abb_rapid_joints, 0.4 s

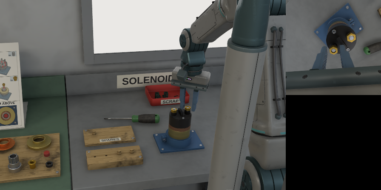R joints -8 16 6 112 -2 52 -140, 490 99 140, 0 0 -100, 42 91 0, 27. Torso joints 496. Base. Camera -546 326 730, 88 -7 -47, -6 -100 3
MoveAbsJ [-7.6,16.3,6.3,112.1,-2.4,51.6,-140.3], vmax, fine, tool0;
g_MoveTo 27.2;
Set_torso [496.4];
Set_base [0.0,0.0,0.0];

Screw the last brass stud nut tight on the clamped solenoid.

MoveAbsJ [-7.7,16.3,6.2,112.1,-2.4,51.6,-139.8], vmax, fine, tool0;
g_MoveTo 0.2;
